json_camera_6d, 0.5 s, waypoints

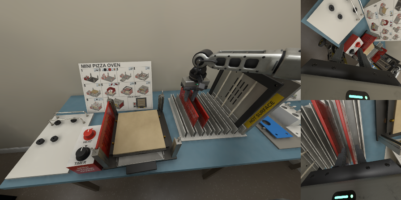R 206 -7 534, 0 74 67, -100 5 -5, 28. L -450 63 243, 35 40 85, 65 -76 9, 43. Base. Head -8 42. Camera 1344, 0 -74 -67
{"right": {"position": [0.206, -0.007, 0.534], "rotation": [0.075, 0.668, -0.741, -0.997, 0.051, -0.055], "gripper": 0.028}, "left": {"position": [-0.450, 0.063, 0.243], "rotation": [-0.676, -0.515, 0.527, 0.646, -0.758, 0.089], "gripper": 0.043}, "base": [0.000, 0.000, 0.000], "head": [-0.140, 0.733]}

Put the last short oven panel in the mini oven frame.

{"right": {"position": [0.207, 0.020, 0.559], "rotation": [0.076, 0.667, -0.741, -0.997, 0.050, -0.058], "gripper": 0.028}, "left": {"position": [-0.450, 0.063, 0.243], "rotation": [-0.676, -0.515, 0.527, 0.646, -0.758, 0.089], "gripper": 0.043}, "base": [0.000, 0.000, 0.000], "head": [-0.138, 0.730]}
